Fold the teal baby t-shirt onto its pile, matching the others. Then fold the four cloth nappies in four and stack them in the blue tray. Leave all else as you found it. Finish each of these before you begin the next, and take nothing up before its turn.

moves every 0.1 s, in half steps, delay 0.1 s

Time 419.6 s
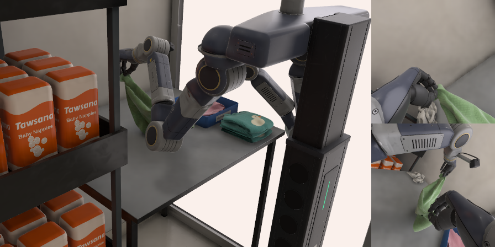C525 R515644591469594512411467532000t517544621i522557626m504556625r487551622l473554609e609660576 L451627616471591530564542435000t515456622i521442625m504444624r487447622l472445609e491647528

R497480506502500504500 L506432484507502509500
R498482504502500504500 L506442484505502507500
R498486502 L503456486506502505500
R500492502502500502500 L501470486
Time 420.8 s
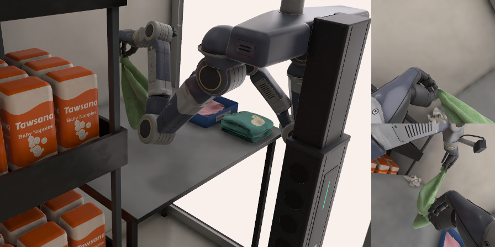C525 R513638592465593513413462531000t517544621i522557626m504556625r487551622l473554609e604661578 L450609610466586537559550437000t515456622i521442625m504444624r487447622l472445609e486642531

R493486487502500502500 L490486481502502500500
R493490487 L488490481
R493494485 L486494481
R493500485 L486500479
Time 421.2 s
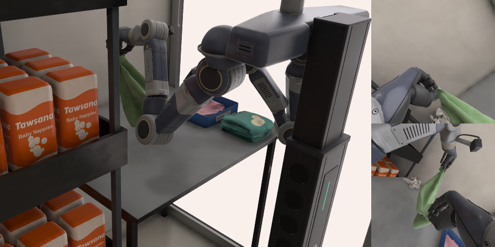C525 R511636589464592514413461531000t517544621i522557626m504556625r487551622l473554609e600661580 L447606606466586538558552437000t515456622i521442625m504444624r487447622l472445609e484642529

R491504485 L486506477498502500500
R492508483500498500500 L482512474
R490512481 L482516474
R490516479498498498500 L481522472498500498500
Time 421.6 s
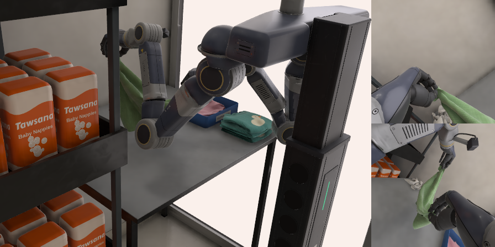C525 R509637586464592513413461530000t517544621i522557626m504556625r487551622l473554609e598661581 L444608601466586538558551436000t515456622i521442625m504444624r487447622l472445609e484643526

R490520479498498498500 L481528472496502498500
R488522479498496498500 L479532472496502498500
R488524479498496496500 L481532472
R490522479 L481534472496500498500
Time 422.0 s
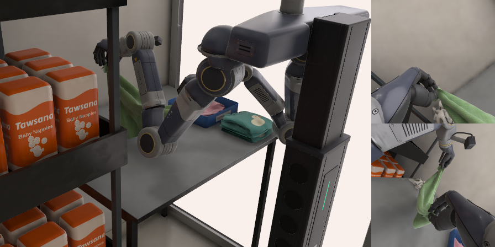C525 R506642582466593511411464529000t517544621i522557626m504556625r487551622l473554609e599661580 L439615595468588536558548434000t515456622i521442625m504444624r487447622l472445609e487647521

R490522481498496498500 L481534472496500498500
R490524481498496496500 L480534474496500496500
R488524481 L480534476
R488524481500498498500 L480534476496500498500
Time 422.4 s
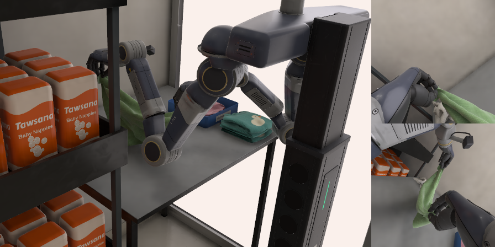C525 R504647577468594510410466527000t517544621i522557626m504556625r487551622l473554609e599661580 L434623589470589534559545433000t515456622i521442625m504444624r487447622l472445609e490650516

R490526483498496496500 L482536476496500498500
R490528483499496494500 L482538476496500496500
R490530483499498494500 L482540478494500495500
R490532483498498496500 L482542478494500497500
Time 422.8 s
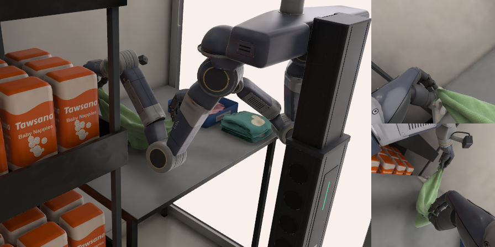C525 R501653573471595509408470525000t517544621i522557626m504556625r487551622l473554609e599661581 L430631584473591532560542432000t515456622i521442625m504444624r487447622l472445609e494653512

R490532483497496494500 L482544478496500498500
R490534483497496494500 L482546478496500496500
R490536483499498494500 L482548478494500495500
R490538483499498492500 L482550478494500495500
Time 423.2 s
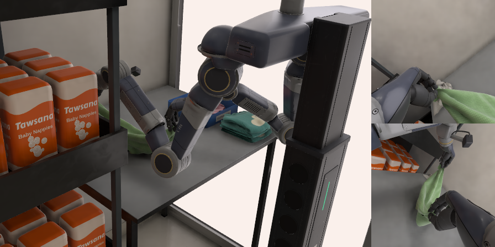C525 R498661570476597506406475524000t517544621i522557626m504556625r487551622l473554609e598661581 L425642579476593529561538430000t515456622i521442625m504444624r487447622l472445609e498655509

R488538483497496492500 L482550480494500495500
R488538483497496492500 L482554480494500495500
R489536485499498494500 L484550480494500497500
R495522491498498496500 L491530487496500498500
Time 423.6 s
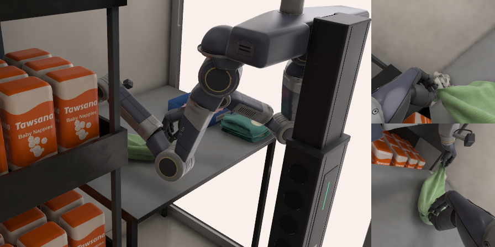C525 R495670566482598504404482522000t517544621i522557626m504556625r487551622l473554609e596660581 L421654574479595525562532429000t515456622i521442625m504444624r487447622l472445609e500656507

R500506496
hold
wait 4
L504496500
hold
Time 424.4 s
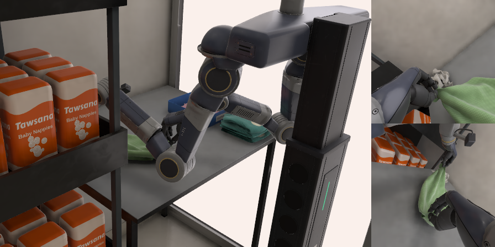C525 R495672565483599504404483522000t517544621i522557626m504556625r487551622l473554609e595660581 L420656573480595524563531428000t515456622i521442625m504444624r487447622l472445609e501656507

hold
R502500500 L502498500
hold
Ri498487495
R502504500t500507498i498491497m500498499r500502500l500502500
R502506500500500498500t498495501i499499499m500503500r500507500l500506500
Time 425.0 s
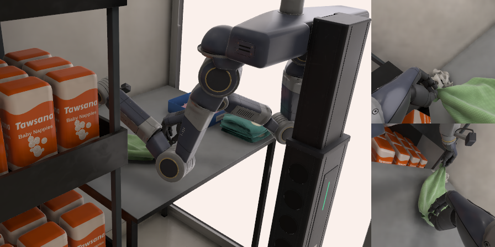C525 R495672565483599504404483522000t517544622i522557626m504556625r487551622l473554609e595660581 L420656574480595524563531428000t515456622i521442625m504444624r487447622l472445609e501656507

R502508500t498489503i500503500m500505501r501508499l500508500
R502508500t498486503i500505500m500506501r500508500l500508500
R502508500500500498500t499488502i500507500m500506500r500508500l500507500
R502508500i500505500l500506500
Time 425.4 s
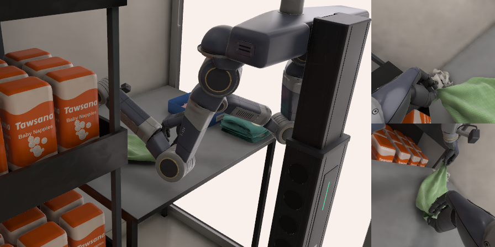C525 R495674565484599504404484522013t515533624i521561626m504561626r488560621l473562609e596660581 L420656574480595524563531428000t515456622i521442625m504444624r487447622l472445609e501656507

R502508500498500498500t500495500i500505500m500505500r500506500l500506500
R504508500i500504500r500504500
R502508500t500495500i500505500m500505500r500506500l500505500
R504502498i500504500r500504500
